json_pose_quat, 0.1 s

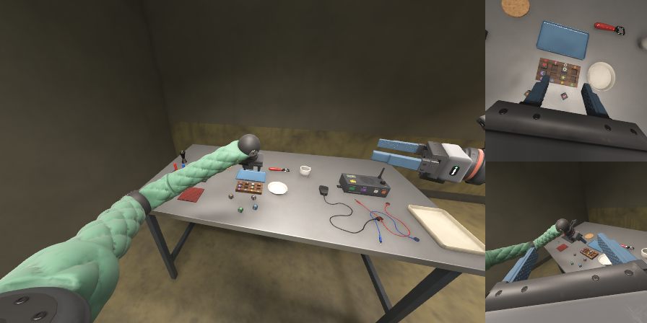R 594 -160 444, 38 92 -7, 92 -38 -7, 110. L 809 228 177, 53 9 -84, 16 -99 -1, 59. Camera 147 31 615, 81 30 -50, 35 -94 0
{"right": {"position": [0.594, -0.160, 0.444], "rotation": [0.400, -0.622, -0.386, -0.551], "gripper": 0.110}, "left": {"position": [0.809, 0.228, 0.177], "rotation": [0.025, -0.957, -0.078, -0.279], "gripper": 0.059}}

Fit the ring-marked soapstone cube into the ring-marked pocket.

{"right": {"position": [0.595, -0.160, 0.444]}, "left": {"position": [0.806, 0.227, 0.182], "rotation": [0.024, -0.958, -0.078, -0.277]}}
